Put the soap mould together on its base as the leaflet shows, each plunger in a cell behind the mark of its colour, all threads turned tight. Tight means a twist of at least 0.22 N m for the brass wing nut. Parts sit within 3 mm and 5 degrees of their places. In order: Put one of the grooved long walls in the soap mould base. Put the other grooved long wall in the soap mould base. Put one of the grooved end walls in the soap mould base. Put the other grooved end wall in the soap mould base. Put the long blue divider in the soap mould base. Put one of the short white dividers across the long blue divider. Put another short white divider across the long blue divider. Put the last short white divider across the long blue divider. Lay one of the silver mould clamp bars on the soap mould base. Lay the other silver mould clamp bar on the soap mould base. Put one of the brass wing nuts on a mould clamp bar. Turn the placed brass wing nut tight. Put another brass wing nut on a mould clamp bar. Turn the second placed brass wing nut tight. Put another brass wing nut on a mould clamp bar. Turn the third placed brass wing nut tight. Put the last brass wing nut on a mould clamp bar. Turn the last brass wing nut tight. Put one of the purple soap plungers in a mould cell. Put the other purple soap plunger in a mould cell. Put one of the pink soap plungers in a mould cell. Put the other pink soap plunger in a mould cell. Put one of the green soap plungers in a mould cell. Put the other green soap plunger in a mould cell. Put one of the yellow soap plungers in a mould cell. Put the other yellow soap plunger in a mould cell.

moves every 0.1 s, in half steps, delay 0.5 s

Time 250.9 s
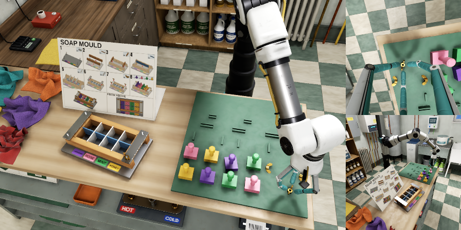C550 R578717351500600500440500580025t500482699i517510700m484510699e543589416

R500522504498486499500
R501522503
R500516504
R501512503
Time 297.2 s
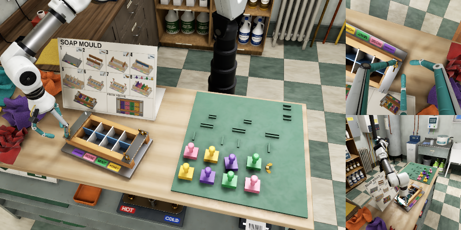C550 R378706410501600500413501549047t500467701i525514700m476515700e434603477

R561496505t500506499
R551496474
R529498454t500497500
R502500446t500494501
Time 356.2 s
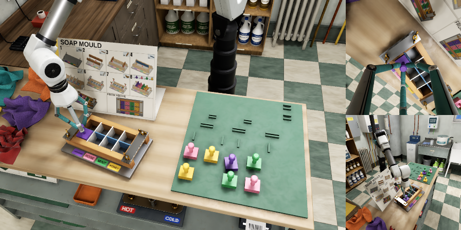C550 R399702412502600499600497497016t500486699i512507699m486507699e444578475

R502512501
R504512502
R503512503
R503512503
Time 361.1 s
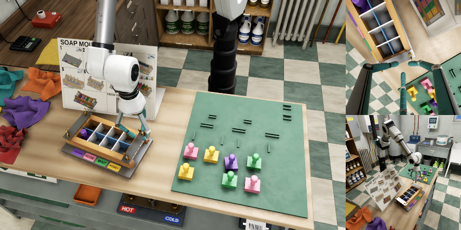C550 R459698397501600500598499520032t500478699i520511699m481511699e463562464

R664496464498482499500
R661498465498482499500
R657500466499482497500
R650504467501482498500e564534443
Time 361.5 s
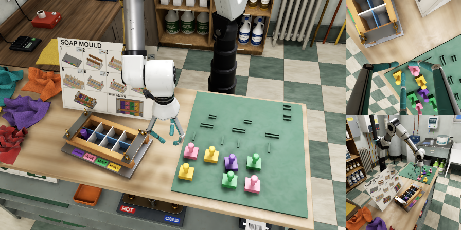C550 R485698390501600500596499529032t500478699i520511699m481511699e474560455

R629508473501486498500e550540450
R603510479500488500500e533542455
R568512488e514538467
R543510492e500534476
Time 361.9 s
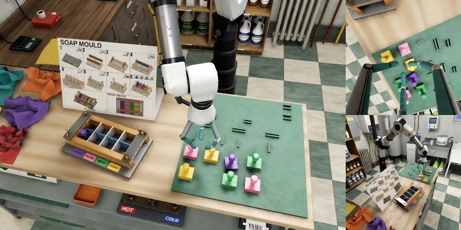C550 R511698384500600500592500539032t500478699i520511699m481511699e487561446

Re491526485
hold
hold
hold
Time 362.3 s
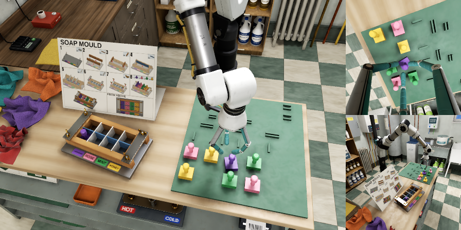C550 R531700379499600500589500546032t500478699i520511699m481511699e498565438

hold
hold
hold
R498498504
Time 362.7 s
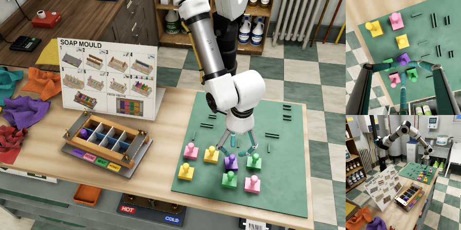C550 R534701378500600500588500547032t500478699i520511699m481511699e498568436

R498498506
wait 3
R498502504
R498510504
R498524506
R499534506
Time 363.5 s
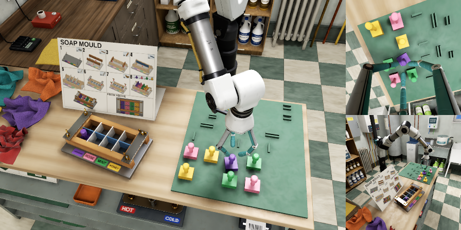C550 R534701378500600500588500547032t500478699i520511699m481511699e498568436

R499538506
R500538504498498499500
R500530504
R498520504
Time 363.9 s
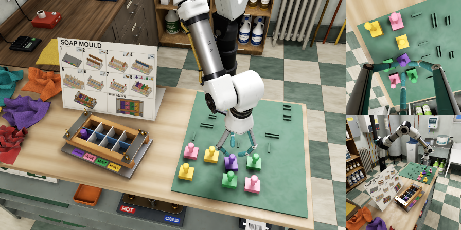C550 R534702378500600500588500547032t500478699i520511699m481511699e498568436

R498510504
hold
hold
hold
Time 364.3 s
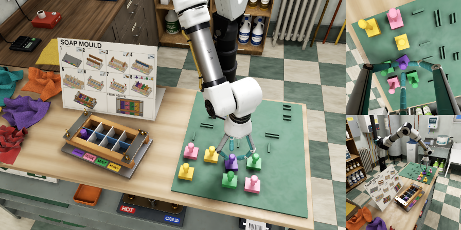C550 R534709378500600500588500547032t500478699i520511699m481511699e499571433

Rt500502500i498499500m503499500
Rt500508500i493496500m504498500
Rt500509500i492495500m504498500
Rt500504500i496498500m504498500
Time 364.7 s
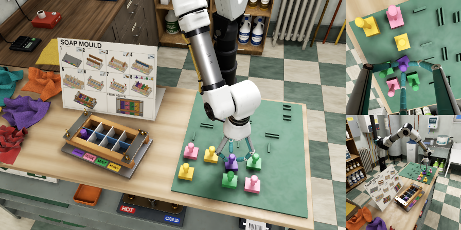C550 R534711378500600500588500548032t500478699i520511699m481511699e499573432

Ri501500500m504498500
R501498503t500505499i494496498m506497498
Rt500513496i483490494m515492494
Rt500516494i479488491m518489492
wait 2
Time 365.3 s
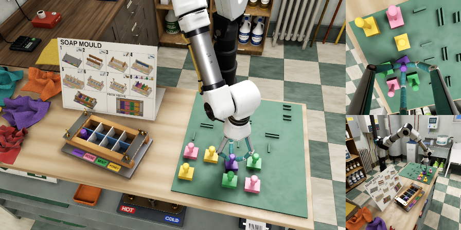C550 R534711378500600500588500548020t500485700i514508700m485509700e499573432

Ri481489492
hold
hold
R500490504
R500482504
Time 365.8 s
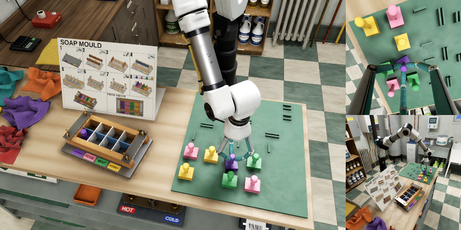C550 R534711378500600500588500548016t500487699i513507699m486508699e499573432

R500466504
R500452504
R501434503
R499422502
R494416504
R485418509502496501500
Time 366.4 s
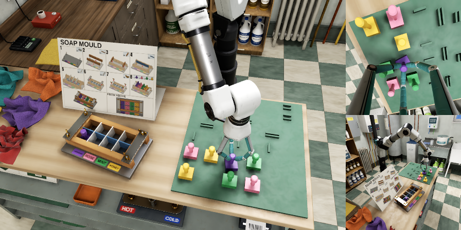C550 R534710378500600500588500548016t500487699i512507699m486508699e499573433

R465428515502492501500t500513495m519490492
R441442525502484501500
R411460535500478500500
R385474544500472500500
